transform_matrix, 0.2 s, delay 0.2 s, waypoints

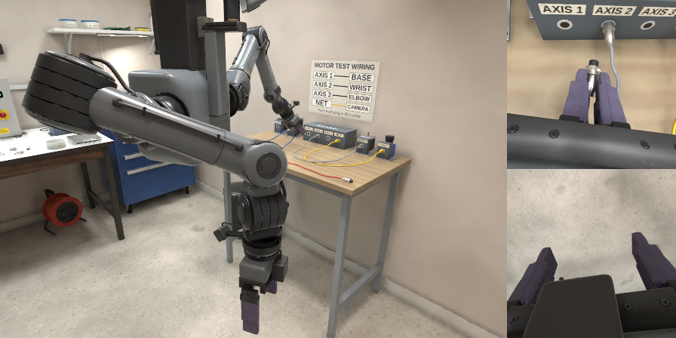R 402 -418 41, 0 0 -100, 0 -100 0, 94. L 193 788 80, 44 54 -72, 78 -62 1, 13. Base. Camera 560 -856 497, -34 87 -36, 93 37 0
right matrix: 1.000 0.000 0.000 0.402 0.000 -1.000 0.001 -0.418 0.000 -0.001 -1.000 0.041; gripper: 0.094
left matrix: 0.447 0.781 0.436 0.193 0.567 -0.624 0.538 0.788 0.692 0.007 -0.721 0.080; gripper: 0.013
base: 0.000 0.000 0.000

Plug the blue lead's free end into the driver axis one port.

left matrix: 0.329 0.890 0.314 0.190 0.647 -0.455 0.612 0.839 0.688 0.002 -0.726 0.056; gripper: 0.000
